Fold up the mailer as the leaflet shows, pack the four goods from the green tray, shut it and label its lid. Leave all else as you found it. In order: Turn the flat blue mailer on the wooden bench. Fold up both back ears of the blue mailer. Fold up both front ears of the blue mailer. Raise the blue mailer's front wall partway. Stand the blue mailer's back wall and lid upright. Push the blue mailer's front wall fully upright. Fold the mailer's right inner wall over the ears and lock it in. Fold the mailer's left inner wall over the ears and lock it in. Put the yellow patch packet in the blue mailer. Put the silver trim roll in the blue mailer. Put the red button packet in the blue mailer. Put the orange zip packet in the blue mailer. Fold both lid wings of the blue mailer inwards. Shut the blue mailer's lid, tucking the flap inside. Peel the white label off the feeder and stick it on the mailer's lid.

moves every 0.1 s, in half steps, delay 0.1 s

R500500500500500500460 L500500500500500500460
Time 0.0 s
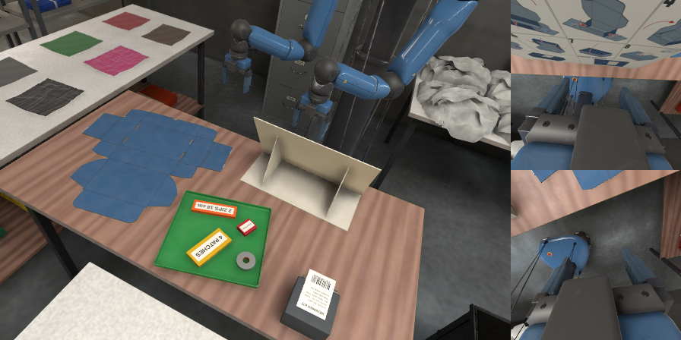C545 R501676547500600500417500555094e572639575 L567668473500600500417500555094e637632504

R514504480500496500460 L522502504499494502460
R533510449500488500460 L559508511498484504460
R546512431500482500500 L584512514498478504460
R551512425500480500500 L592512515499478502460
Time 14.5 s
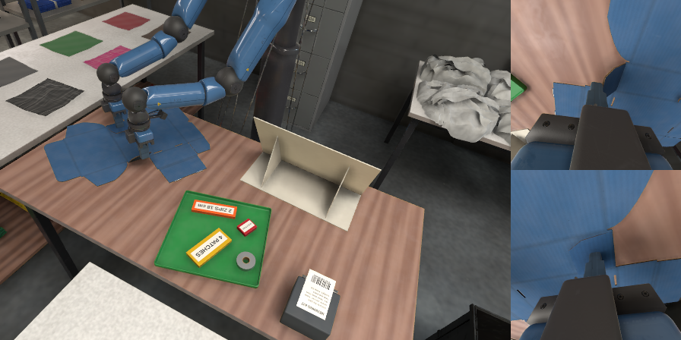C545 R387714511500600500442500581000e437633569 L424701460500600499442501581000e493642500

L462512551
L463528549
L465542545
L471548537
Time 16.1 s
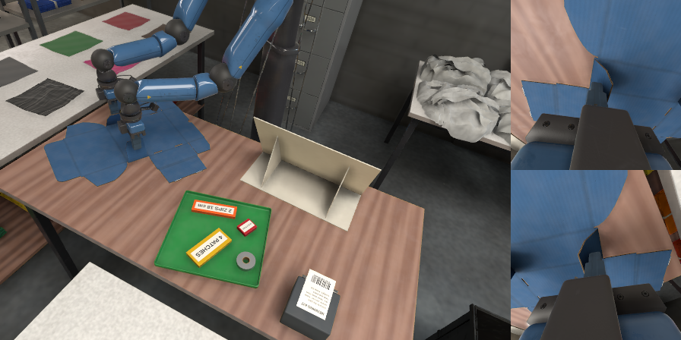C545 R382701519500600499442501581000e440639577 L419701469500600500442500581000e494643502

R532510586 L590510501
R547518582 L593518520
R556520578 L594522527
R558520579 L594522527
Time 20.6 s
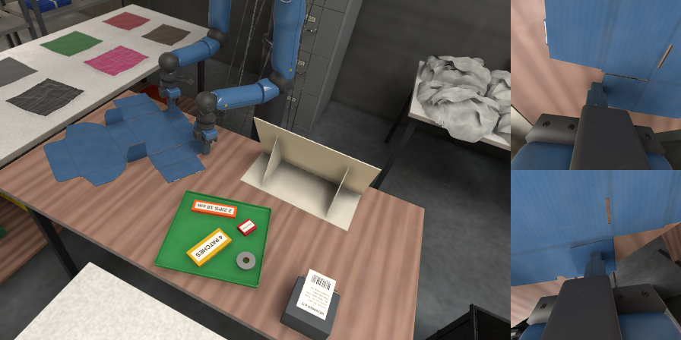C545 R433714545500600500442500581000e476654612 L477715485501600498442502581000e544653528

L486460515504500502500
L482454520
L478454527
L472460535
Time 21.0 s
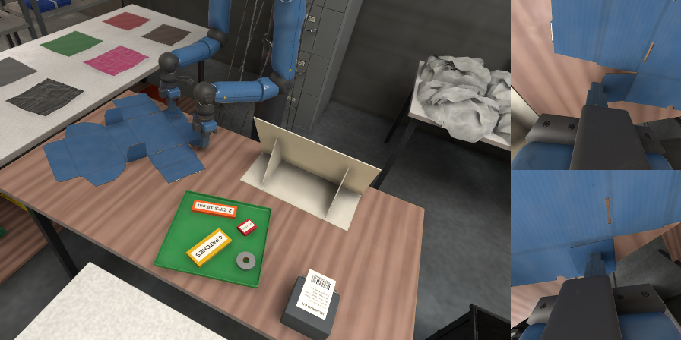C545 R433714545500600500442500581000e476654612 L475705488501600498442502581000e544653527

L467474542
L462490548
R496502500500500500510 L502502492498500499500
R496500500500500500505
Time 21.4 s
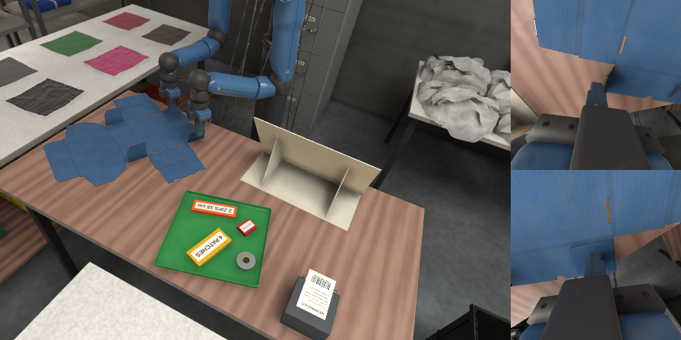C545 R433714545500600500442500581000e476654612 L471702493501600498442502581000e543653525

hold
hold
hold
R499508502 L492498503
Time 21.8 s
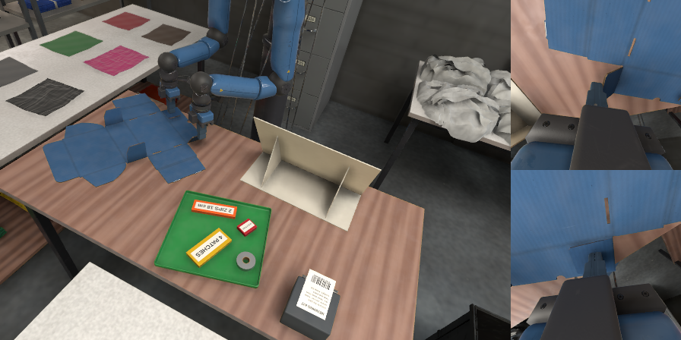C545 R433714544500600500442500581000e476654612 L472702491501600498442502581000e543653526

R499512502 L485498508
R499512502 L481498517
L477500525
L471504537
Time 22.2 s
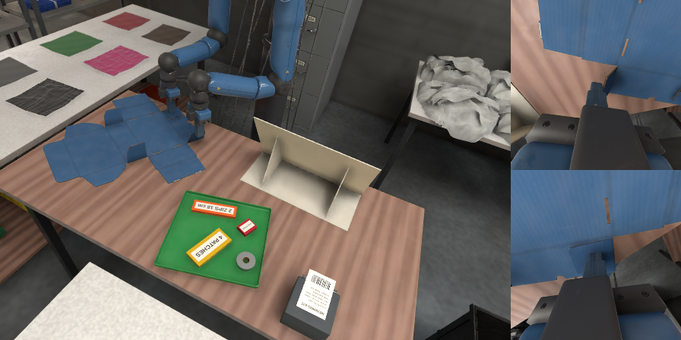C545 R433714544500600499442500581000e476654612 L469701494501600498442502581000e541653524

L464512547
L463526549
L465540545
L471548537
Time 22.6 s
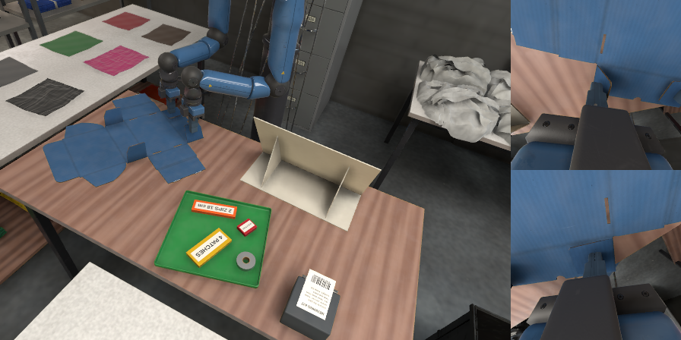C545 R433714544500600499442501581000e476654612 L461706505501600498442503581000e538654522

L479548525
L490540513
L496528505
L500514500
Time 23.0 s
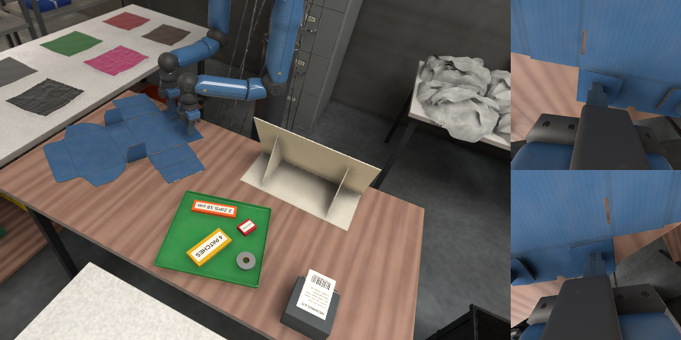C545 R433714544500600499442500581000e476654612 L458714508501600498442502581000e536654521

L500512500
hold
hold
R493480510 L507478490
R485450517 L514444480
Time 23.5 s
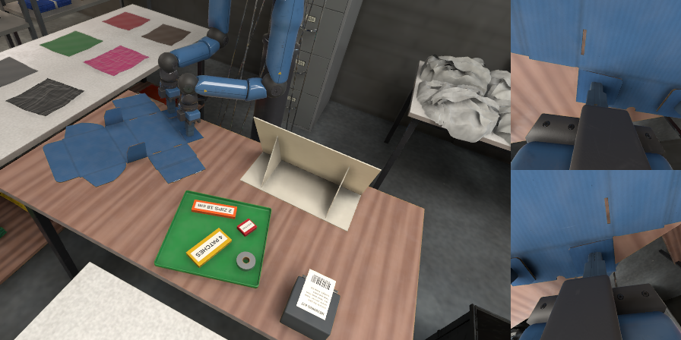C545 R433713545500600500442500581000e476654613 L459712508501600498442502581000e537654521

R475434528 L522430468
R471438537500496500500 L529440463
R458460529495478502500 L528466469
R442484510489458504500 L525490481
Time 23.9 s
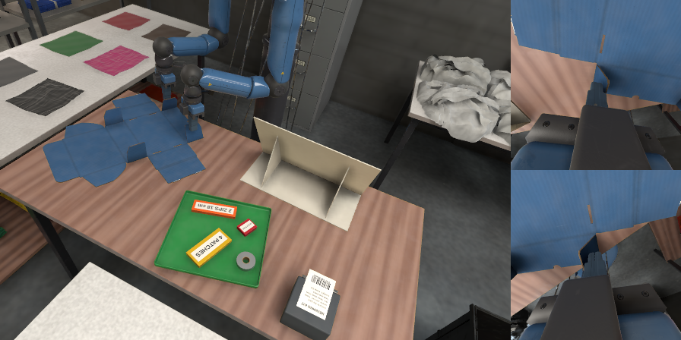C545 R426701551500600498436502577000e476654613 L464700501501600498442502581000e540654523

R435498482485448504500 L524502487
R441504456485446504540 L522506491
R460508441485446504540 L523508498
R478508434485446504540 L524508505
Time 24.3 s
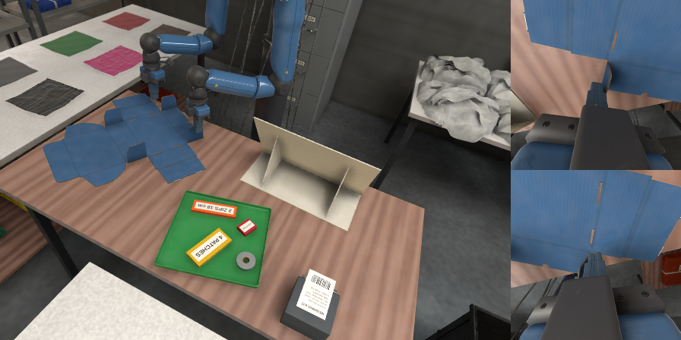C545 R413701543501599486411507545000e470654607 L469702499501600498442502581000e544653525

R500508429485446504540 L522506510
R517508426483448503540 L522506515
R526510426484448501540 L522508515
R531512426486446502540 L522508515
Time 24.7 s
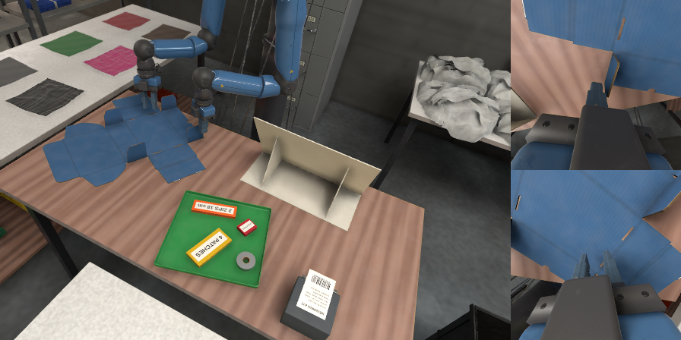C545 R416703527507597476401509505043e465653601 L474703502501600498442502581000e550652526

R534512428483446503540 L520508514
R535512430483448503536 L520508514
R539514432483448503500 L518508518
R543516434484448501500 L514510518
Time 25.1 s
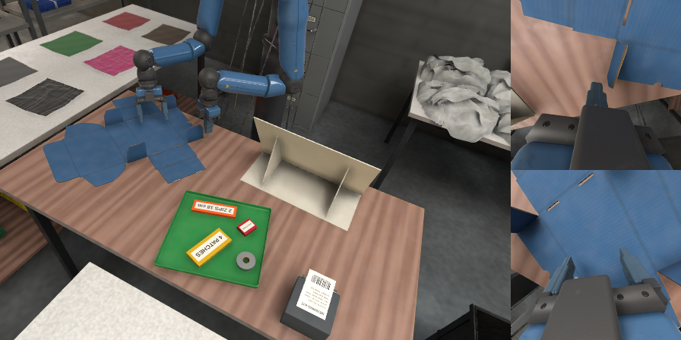C545 R424706512517594469407505464093e462651594 L479705505501600498442502581000e555651527

R542530436486456502500 L502510519502500501500
R537544440490468502500 L491508520504498502500
R523550465495484502500 L483508516
R507544490 L481508513502500501500
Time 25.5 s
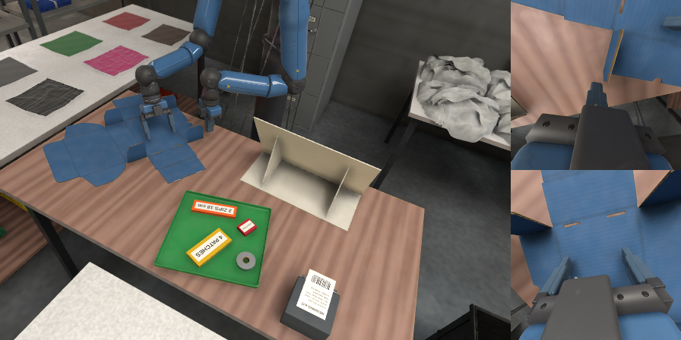C545 R432714500523592467419500442093e460649586 L477707509500600499441501581000e555651525

R501534503500500500500 L487504509
hold
hold
hold
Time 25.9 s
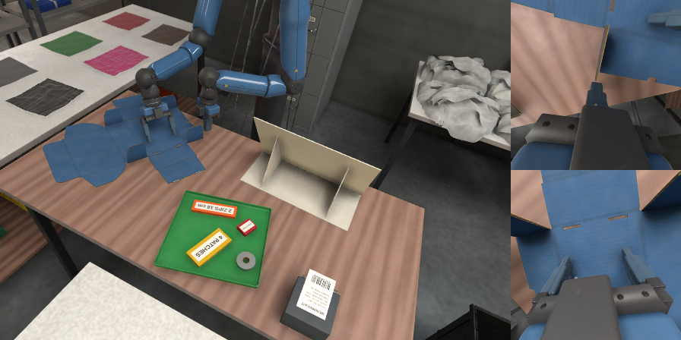C545 R432714500524591467419500442094e459648585 L476707511500600500441500581000e554651525

hold
hold
L495500496
L493502492
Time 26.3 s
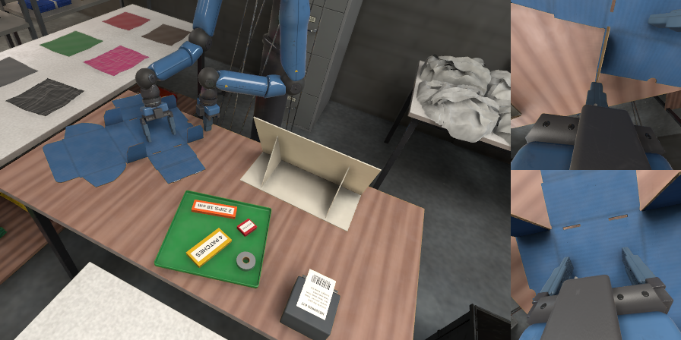C545 R432714500524591467419500442094e459648585 L476707511500600500441500581000e554651525

hold
hold
hold
L494498490
L490494484
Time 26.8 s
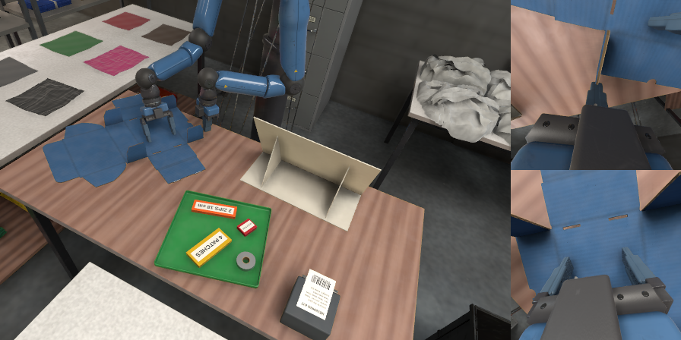C545 R432714500524591467419500442094e459648585 L476707510500600500441500581000e553651525

L484480483
L476466480
L466458475
L456456468
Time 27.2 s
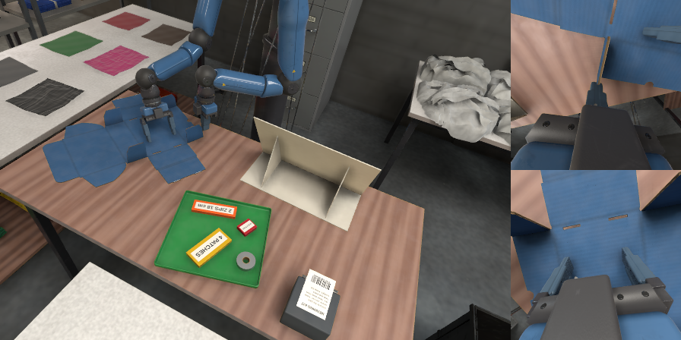C545 R432714500524591467419500442094e459648585 L473702507500600500441500581000e548653524

L446464459
L438474453
L435488451
L436502454
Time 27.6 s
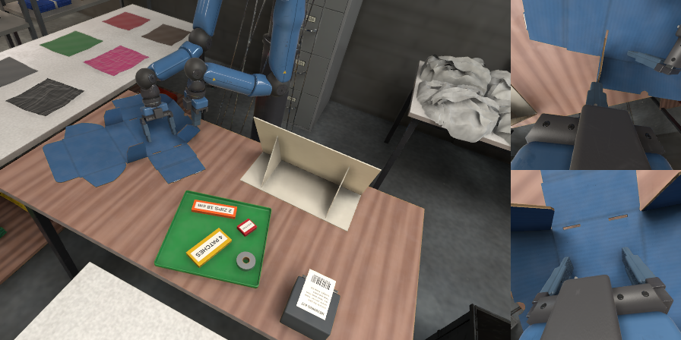C545 R432714500524591467419500442094e459648585 L462694499500600500441500581000e534654521

L441516456
L446526459
L453534464
L457534469
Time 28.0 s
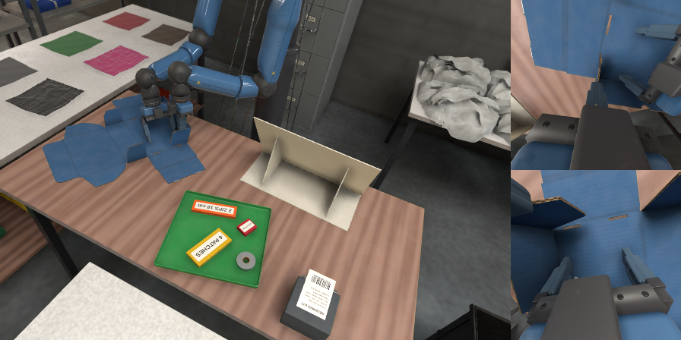C545 R432714500524591467419500442094e459648585 L451696491500600500441500581000e523653517

L448508464498500504500
L430484451496500509500
L420474444494500508500
L418478443494500508500
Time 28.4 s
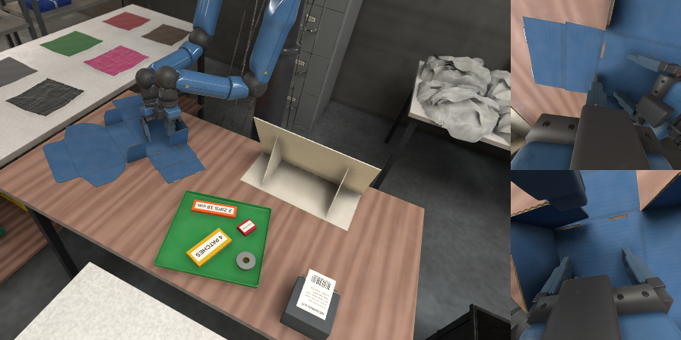C545 R432714500524591467419500442094e459648586 L439695483497600498441500581000e511651512

L418488443495500506500
L417496441495500506500
L417500441496500509500
L417502441496500509500
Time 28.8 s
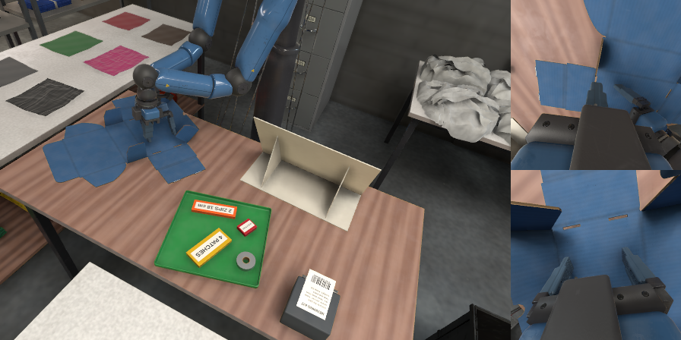C545 R432714500524591467419500442094e459648585 L422692471492599494441500581000e497645505

L420508440494500508500
L427520445494500508500
L452552466494500508500
L480576486494500508500
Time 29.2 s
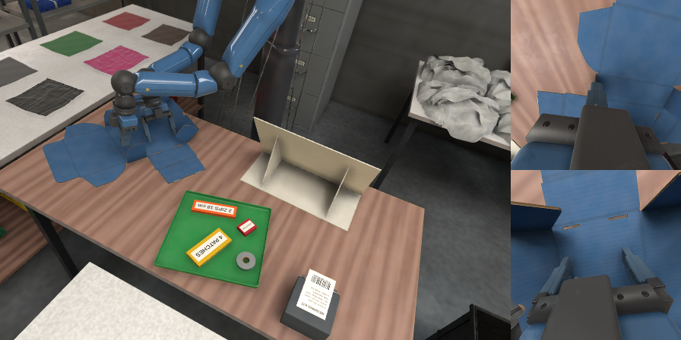C545 R432714500524591467419500442094e459648586 L406695459486598490441500581000e486638499

L504556502
L515520510
L516494512499500502500
L522484515499500502500
